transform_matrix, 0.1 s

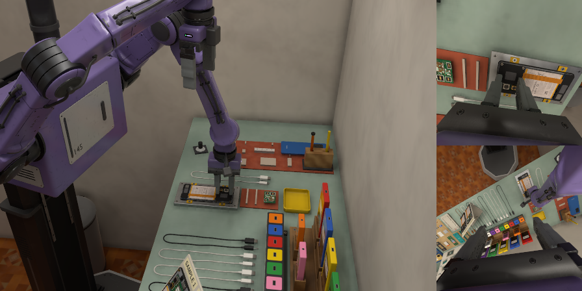R 420 60 493, 0 0 -100, 0 100 0, 94. L 423 212 40, 0 0 -100, -96 -28 0, 31. Base. Camera 837 -819 955, -32 76 -56, 92 39 0
right matrix: -1.000 0.000 -0.001 0.420 0.000 1.000 0.000 0.060 0.001 0.000 -1.000 0.493; gripper: 0.094
left matrix: 0.277 -0.961 0.003 0.423 -0.961 -0.277 -0.001 0.212 0.002 -0.002 -1.000 0.040; gripper: 0.031
base: 0.000 0.000 0.000

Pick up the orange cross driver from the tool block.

right matrix: -1.000 0.001 0.000 0.419 0.001 1.000 0.000 0.060 0.000 0.000 -1.000 0.493
left matrix: 0.278 -0.961 0.003 0.440 -0.961 -0.278 0.000 0.235 0.001 -0.002 -1.000 0.072; gripper: 0.054
